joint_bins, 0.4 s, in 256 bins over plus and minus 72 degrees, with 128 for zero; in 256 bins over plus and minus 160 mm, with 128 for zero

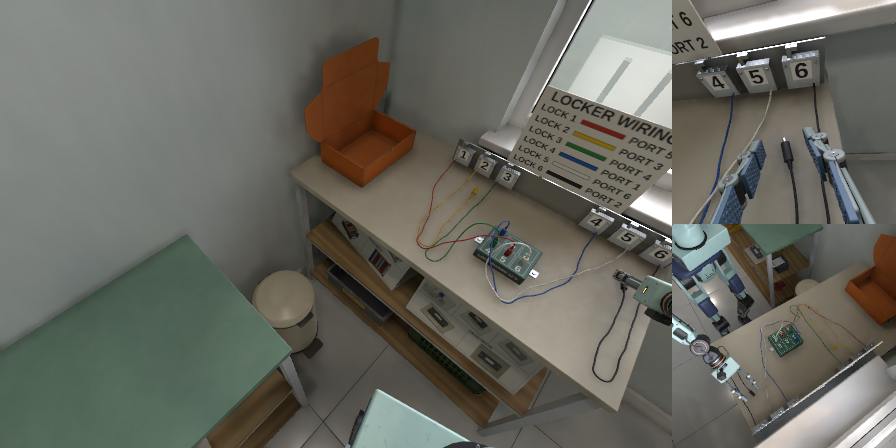R joints 68 80 49 86 -143 9 -103, 679 -319 825, 75 -3 -66, -5 -100 -1, 54. Torso joints 408. Base. Camera -13 171 1538, 55 29 -78, 47 -88 0

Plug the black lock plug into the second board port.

127 129 127 127 127 126 127 48 128 128 128 128
